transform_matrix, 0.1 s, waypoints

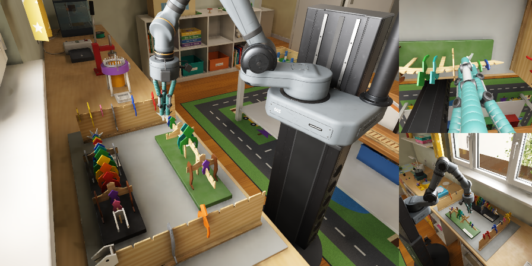R 364 -365 216, 6 -3 -100, 48 -88 6, 9. Base. Camera 832 391 710, -53 -63 -56, -76 65 0
matrix: 0.875 0.479 0.063 0.364 0.482 -0.876 -0.033 -0.365 0.040 0.060 -0.997 0.216; gripper: 0.009
base: 0.000 0.000 0.000

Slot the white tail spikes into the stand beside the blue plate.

matrix: 0.789 0.611 0.063 0.322 0.613 -0.789 -0.030 -0.413 0.031 0.062 -0.998 0.216; gripper: 0.000
